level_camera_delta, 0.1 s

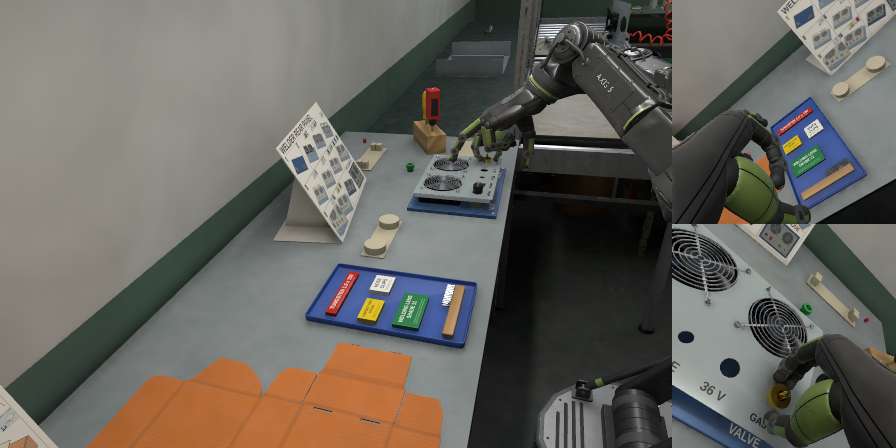R 440 618 1550, 0 100 1, -95 -1 31, 31, tips 15 24 125, 24 70 126, 7 69 126, -10 41 66, -21 39 60. L 276 361 889, 1 100 0, 93 -1 -37, 61, tips 14 -6 125, 19 -31 88, 4 -132 119, -9 -33 68, -19 -34 62. Base. Camera 690, -3 47 88, 100 7 0

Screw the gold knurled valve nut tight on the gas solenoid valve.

R500500501499468501501t501500500i500499500m500499499r500500500l500500500 L500500500500500500501t500500500i500500500r500500499l501500501 B500500500
